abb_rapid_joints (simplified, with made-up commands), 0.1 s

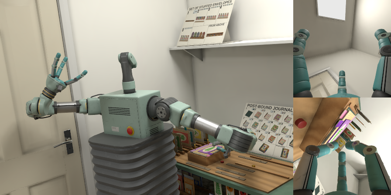R joints 3 71 -24 106 -55 55 65, 395 -264 116, 28 89 -35, -8 38 92, 19, tips 0 -18 147, 15 8 147, -15 8 147. L joints 83 142 82 105 -82 86 -95, -264 77 680, 53 -39 75, 43 -64 -64, 142, tips 0 82 147, 71 -41 147, -71 -41 147. Torso joints 402. Base. Camera -1237 -1199 756, 74 64 -17, 64 -76 -11
T_ROB_R: MoveAbsJ [3.4,70.8,-24.4,106.2,-55.4,55.2,65.3], v10, fine, tool0;
T_ROB_R: g_MoveTo 18.6;
T_ROB_R: Set_thumb [0.0,-18.0,146.9];
T_ROB_R: Set_index [14.7,8.4,146.5];
T_ROB_R: Set_middle [-14.9,8.4,146.6];
T_ROB_L: MoveAbsJ [82.5,142.4,82.4,105.5,-82.0,85.8,-94.8], v10, fine, tool0;
T_ROB_L: g_MoveTo 142.1;
T_ROB_L: Set_thumb [0.0,82.0,146.6];
T_ROB_L: Set_index [71.1,-41.1,146.5];
T_ROB_L: Set_middle [-71.1,-41.1,146.5];
Set_torso [401.6];
Set_base [0.0,0.0,0.0];

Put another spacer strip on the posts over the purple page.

T_ROB_R: MoveAbsJ [16.5,72.8,-32.5,104.5,-71.7,69.8,57.8], v600, fine, tool0;
T_ROB_R: g_MoveTo 40.0;
T_ROB_R: Set_thumb [0.0,-27.9,146.9];
T_ROB_R: Set_index [23.9,14.5,147.1];
T_ROB_R: Set_middle [-24.2,14.5,146.6];
